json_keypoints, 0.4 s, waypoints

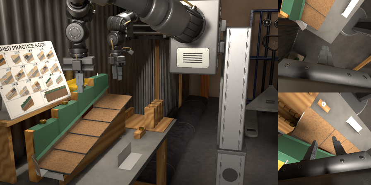R 488 -216 364, -1 0 -100, -75 66 0, 46. L 441 300 415, 0 0 -100, -97 -26 0, 0. Base. Camera -54 1236 652, 27 -93 -24, -96 -27 -1
{"right": {"points": [489.0, -216.1, 483.8, 512.8, -238.3, 363.7, 463.4, -194.7, 363.9]}, "left": {"points": [440.5, 299.9, 534.9, 431.3, 297.4, 414.8, 450.6, 302.6, 414.9]}, "base": [0.0, 0.0, 0.000]}

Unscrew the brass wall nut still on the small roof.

{"right": {"points": [582.2, -153.8, 492.3, 591.7, -185.8, 372.4, 573.0, -122.6, 372.2]}, "left": {"points": [440.5, 299.5, 535.2, 431.3, 297.0, 415.2, 450.6, 302.1, 415.2]}}
